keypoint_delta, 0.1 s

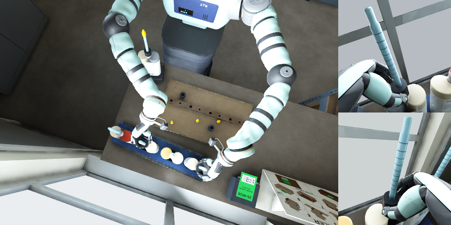R -103 817 44, 20 82 -54, -94 0 -35, 28, tips 12 19 104, 18 59 106, 2 59 106. L 124 816 -50, -46 88 9, 18 0 98, 28, tips 13 -19 105, 18 -60 106, 3 -59 105. Base. Camera 1061, 0 98 21, 100 0 0

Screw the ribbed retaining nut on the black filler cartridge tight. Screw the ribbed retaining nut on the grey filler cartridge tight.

R482499489532501537539501506t500497500i500502500m500503500 L501500518483500471513500461t500503500i500497500m500496500 B500500500
